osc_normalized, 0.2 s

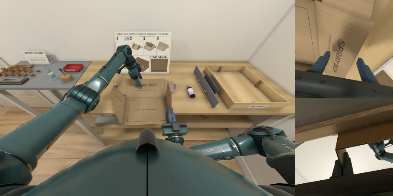R 398 -122 834, 99 4 14, -4 100 -1, 1. L 623 45 850, 4 -34 -94, 100 4 3, 70. Base. Head 0 49. Camera 107 0 1267, 66 0 -75, 0 -100 0

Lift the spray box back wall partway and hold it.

[0.000, 0.000, 0.000, 0.000, 0.000, 0.000, 1.00, 0.005, 0.000, -0.061, -0.004, 0.038, 0.005, -0.27, 0.000, 0.000, 0.000, 0.000, 0.000]
